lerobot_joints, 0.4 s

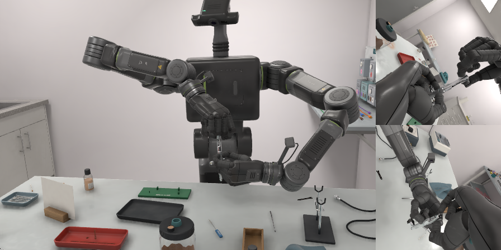R joints 117 36 -113 110 94 -40 27, 450 -34 223, 0 6 -100, 64 76 5, 8, tips 18 30 106, 18 63 108, 6 43 70, -10 41 60, -22 40 55. L joints 78 27 -114 75 -146 -58 -38, 437 -40 176, -65 -73 21, -75 67 2, 0, tips 18 -36 106, 19 -55 108, 7 -45 62, -11 -43 55, -23 -42 51. Torso joints 371. Base. Camera 1377 -72 502, -97 -5 -24, -4 100 -4
{"right_j1.pos": 117.4, "right_j2.pos": 36.1, "right_j3.pos": -112.6, "right_j4.pos": 109.9, "right_j5.pos": 93.7, "right_j6.pos": -39.9, "right_j7.pos": 26.5, "right_grip.pos": 8, "right_thumb_x.pos": 17.5, "right_thumb_y.pos": 30.1, "right_thumb_z.pos": 106.3, "right_index_x.pos": 17.7, "right_index_y.pos": 63.0, "right_index_z.pos": 108.0, "right_middle_x.pos": 6.3, "right_middle_y.pos": 42.9, "right_middle_z.pos": 70.3, "right_ring_x.pos": -9.7, "right_ring_y.pos": 41.0, "right_ring_z.pos": 60.5, "right_little_x.pos": -21.8, "right_little_y.pos": 39.9, "right_little_z.pos": 55.0, "left_j1.pos": 78.3, "left_j2.pos": 27.3, "left_j3.pos": -114.3, "left_j4.pos": 74.9, "left_j5.pos": -146.3, "left_j6.pos": -57.7, "left_j7.pos": -37.9, "left_grip.pos": 0, "left_thumb_x.pos": 18.1, "left_thumb_y.pos": -35.7, "left_thumb_z.pos": 105.8, "left_index_x.pos": 18.8, "left_index_y.pos": -55.2, "left_index_z.pos": 107.7, "left_middle_x.pos": 6.6, "left_middle_y.pos": -45.4, "left_middle_z.pos": 62.4, "left_ring_x.pos": -10.6, "left_ring_y.pos": -43.3, "left_ring_z.pos": 55.3, "left_little_x.pos": -22.5, "left_little_y.pos": -42.4, "left_little_z.pos": 50.9, "t1.pos": 370.5, "forward.pos": 0.0, "left.pos": 0.0, "turn_left.pos": 0.0}

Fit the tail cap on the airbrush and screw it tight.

{"right_j1.pos": 95.4, "right_j2.pos": 35.2, "right_j3.pos": -86.8, "right_j4.pos": 93.3, "right_j5.pos": 117.3, "right_j6.pos": -61.3, "right_j7.pos": -32.5, "right_grip.pos": 8, "right_thumb_x.pos": 17.4, "right_thumb_y.pos": 30.3, "right_thumb_z.pos": 106.2, "right_index_x.pos": 17.5, "right_index_y.pos": 63.0, "right_index_z.pos": 107.9, "right_middle_x.pos": 6.3, "right_middle_y.pos": 43.1, "right_middle_z.pos": 73.7, "right_ring_x.pos": -9.7, "right_ring_y.pos": 40.4, "right_ring_z.pos": 65.7, "right_little_x.pos": -20.8, "right_little_y.pos": 38.9, "right_little_z.pos": 59.1, "left_j1.pos": 78.4, "left_j2.pos": 27.4, "left_j3.pos": -114.3, "left_j4.pos": 75.1, "left_j5.pos": -146.3, "left_j6.pos": -57.6, "left_j7.pos": -37.9, "left_grip.pos": 0, "left_thumb_x.pos": 19.7, "left_thumb_y.pos": -54.7, "left_thumb_z.pos": 94.8, "left_index_x.pos": 23.8, "left_index_y.pos": -34.3, "left_index_z.pos": 89.8, "left_middle_x.pos": 6.6, "left_middle_y.pos": -45.4, "left_middle_z.pos": 61.9, "left_ring_x.pos": -10.8, "left_ring_y.pos": -43.5, "left_ring_z.pos": 54.9, "left_little_x.pos": -21.6, "left_little_y.pos": -42.1, "left_little_z.pos": 50.2, "t1.pos": 369.5, "forward.pos": 0.0, "left.pos": 0.0, "turn_left.pos": 0.0}
